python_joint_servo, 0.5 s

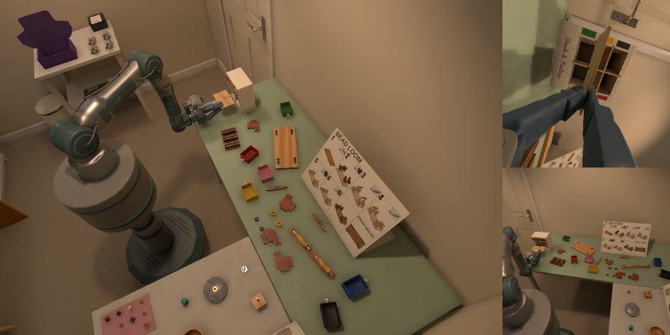R joints -6 78 104 34 -94 91, 682 -70 87, 89 -46 3, -3 2 100, 2. Torso joints 264. Base. Camera -55 -995 1164, 39 41 -82, 61 -78 -10
arm.servo_j([-0.103, 1.360, 1.816, 0.585, -1.636, 1.592])
arm.gripper.move(0.002)
torso.move(0.264)
base.move(0.000, 0.000, 0.000)

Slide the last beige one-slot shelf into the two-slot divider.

arm.servo_j([-0.085, 1.365, 1.765, 0.575, -1.597, 1.565])
arm.gripper.move(0.000)
